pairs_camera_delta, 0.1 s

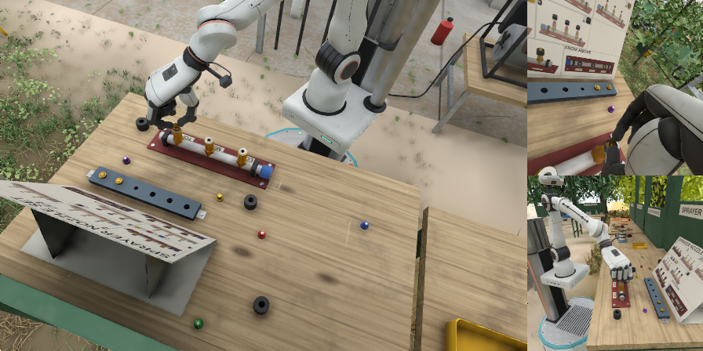R -247 -138 867, -10 55 83, -92 26 -28, 1, tips 25 49 155, 26 81 157, 9 62 97, -14 58 87, -30 57 79. Camera 767, 9 -55 -83

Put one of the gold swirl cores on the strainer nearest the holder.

position x=-1 y=+1 z=+2 grip=-1 thumb thumb_x=+1 thumb_y=+4 thumb_z=-1 index index_x=+0 index_y=-3 index_z=-1 middle middle_x=+0 middle_y=+0 middle_z=+0 ring ring_x=+0 ring_y=+0 ring_z=+0 little little_x=+1 little_y=+0 little_z=+0
